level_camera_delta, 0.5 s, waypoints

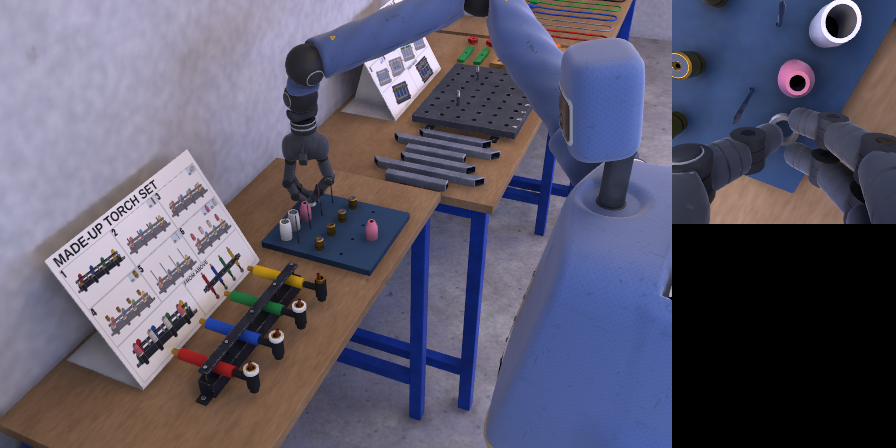R -113 957 1475, 0 100 0, -100 0 9, 2, tips 0 -12 177, 15 13 179, -15 11 178. Base. Camera 998, -3 58 81, 100 5 0

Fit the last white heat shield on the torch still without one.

R502413472500489500498t500506497i500495498m500495498
